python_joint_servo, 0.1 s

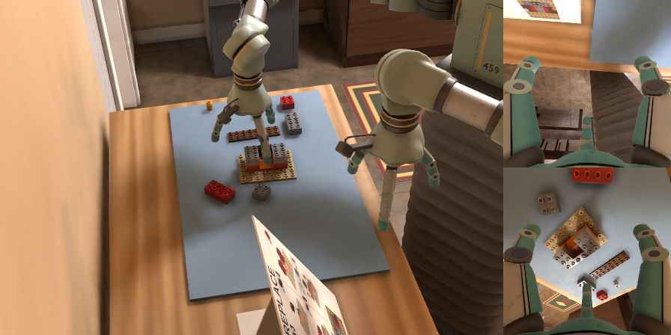R joints 87 71 -93 108 -125 102 -65, 433 -409 99, 0 0 -100, -32 -95 0, 142, tips 0 -81 147, 70 41 147, -70 40 147. L joints 100 12 -84 90 -121 120 -52, 482 -2 245, 0 0 -100, 0 -100 0, 142, tips 0 82 147, 71 -41 147, -71 -41 147. Torso joints 392. Base. Camera 1209 457 1066, -49 -55 -67, -72 69 -4
right.servo_j([1.511, 1.232, -1.620, 1.883, -2.180, 1.776, -1.141])
right.gripper.move(0.142)
right.move_thumb(0.000, -0.081, 0.147)
right.move_index(0.070, 0.041, 0.147)
right.move_middle(-0.070, 0.040, 0.147)
left.servo_j([1.746, 0.214, -1.475, 1.579, -2.116, 2.100, -0.902])
left.gripper.move(0.142)
left.move_thumb(0.000, 0.082, 0.147)
left.move_index(0.071, -0.041, 0.147)
left.move_middle(-0.071, -0.041, 0.147)
torso.move(0.392)
base.move(0.000, 0.000, 0.000)

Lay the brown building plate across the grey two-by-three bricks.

right.servo_j([1.515, 1.282, -1.616, 1.909, -2.178, 1.783, -1.135])
right.gripper.move(0.124)
right.move_thumb(0.000, -0.069, 0.147)
right.move_index(0.061, 0.035, 0.147)
right.move_middle(-0.061, 0.035, 0.147)
left.servo_j([1.746, 0.214, -1.475, 1.580, -2.116, 2.100, -0.900])
